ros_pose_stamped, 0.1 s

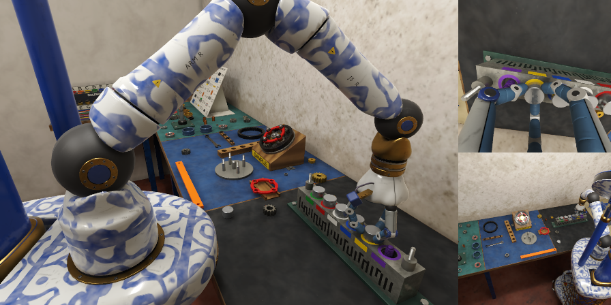R 564 90 101, 0 -1 -100, 0 100 -1, 25, tips 0 -21 145, 18 10 145, -17 10 144. Base. Camera 262 -371 509, 0 91 -41, 100 -2 -4
pose: {position: {x: 0.5644, y: 0.0901, z: 0.1008}, orientation: {x: -0.001, y: -1.000, z: 0.005, w: 0.002}}
gripper: {position: 0.0254}
thumb: {thumb_x: 0.0000, thumb_y: -0.0211, thumb_z: 0.1445}
index: {index_x: 0.0180, index_y: 0.0101, index_z: 0.1446}
middle: {middle_x: -0.0174, middle_y: 0.0105, middle_z: 0.1441}
base: {forward: 0.0000, left: 0.0000, turn_left: 0.000}

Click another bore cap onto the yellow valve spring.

pose: {position: {x: 0.5647, y: 0.0903, z: 0.0863}, orientation: {x: 0.000, y: -1.000, z: 0.005, w: 0.001}}
gripper: {position: 0.0103}
thumb: {thumb_x: 0.0000, thumb_y: 0.0097, thumb_z: 0.1246}
index: {index_x: -0.0203, index_y: -0.0116, index_z: 0.1106}
middle: {middle_x: 0.0201, middle_y: -0.0115, middle_z: 0.1106}
base: {forward: 0.0001, left: 0.0001, turn_left: 0.000}
